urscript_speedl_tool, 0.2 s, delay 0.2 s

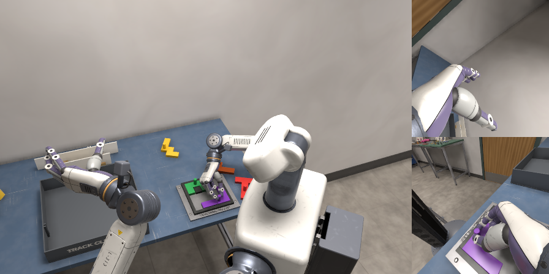R 88 1166 998, 44 75 -50, -76 2 -65, 2, tips 15 35 124, 16 59 125, 7 45 63, -11 43 56, -22 42 51. L -282 585 637, -33 -7 94, 94 -1 33, 96, tips 15 12 123, 21 -106 124, 4 -106 125, -13 -107 122, -28 -104 102. Camera 1220, 2 65 76, 100 -3 0

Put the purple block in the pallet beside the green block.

speedl(in_tool([-0.002, 0.001, 0.001, 0.00, 0.00, 0.00]), a=5) # right
rq_move(255) # right
set_thumb([0.002, -0.007, 0.002]) # right
set_index([-0.004, 0.009, 0.005]) # right
set_middle([0.000, 0.000, 0.000]) # right
set_ring([0.000, 0.000, 0.000]) # right
set_little([0.000, 0.000, 0.000]) # right
speedl(in_tool([0.000, 0.000, 0.000, 0.00, 0.00, 0.00]), a=5) # left
rq_move(0) # left
set_thumb([0.000, 0.000, 0.000]) # left
set_index([0.000, 0.000, 0.000]) # left
set_middle([0.000, 0.000, 0.000]) # left
set_ring([0.000, 0.000, 0.000]) # left
set_little([0.000, 0.000, 0.000]) # left
